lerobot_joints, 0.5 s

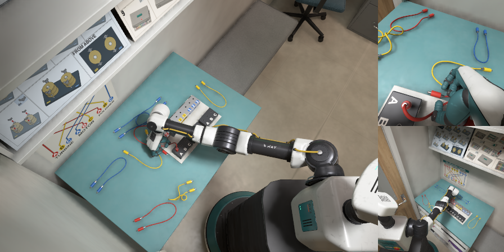R joints 60 19 26 38 -89 -54, 555 -343 17, -39 7 -92, 70 68 -24, 15, tips 17 26 106, 17 67 108, 6 43 74, -10 40 66, -22 39 59. Torso joints 397. Base. Camera 497 86 1272, -5 -41 -91, -100 0 5
{"j1.pos": 59.9, "j2.pos": 19.2, "j3.pos": 26.2, "j4.pos": 38.1, "j5.pos": -89.1, "j6.pos": -54.1, "grip.pos": 15, "thumb_x.pos": 17.0, "thumb_y.pos": 25.7, "thumb_z.pos": 106.5, "index_x.pos": 17.2, "index_y.pos": 67.2, "index_z.pos": 107.9, "middle_x.pos": 6.5, "middle_y.pos": 43.5, "middle_z.pos": 74.3, "ring_x.pos": -9.7, "ring_y.pos": 40.0, "ring_z.pos": 66.1, "little_x.pos": -21.7, "little_y.pos": 39.2, "little_z.pos": 59.1, "t1.pos": 397.4, "forward.pos": 0.0, "left.pos": 0.0, "turn_left.pos": 0.0}

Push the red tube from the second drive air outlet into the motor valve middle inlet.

{"j1.pos": 59.6, "j2.pos": 19.3, "j3.pos": 35.1, "j4.pos": 38.5, "j5.pos": -96.0, "j6.pos": -48.7, "grip.pos": 14, "thumb_x.pos": 17.0, "thumb_y.pos": 26.5, "thumb_z.pos": 106.5, "index_x.pos": 16.9, "index_y.pos": 67.0, "index_z.pos": 107.9, "middle_x.pos": 6.5, "middle_y.pos": 43.7, "middle_z.pos": 73.9, "ring_x.pos": -9.7, "ring_y.pos": 40.0, "ring_z.pos": 65.6, "little_x.pos": -21.5, "little_y.pos": 39.2, "little_z.pos": 59.2, "t1.pos": 397.5, "forward.pos": 0.0, "left.pos": 0.1, "turn_left.pos": 0.0}
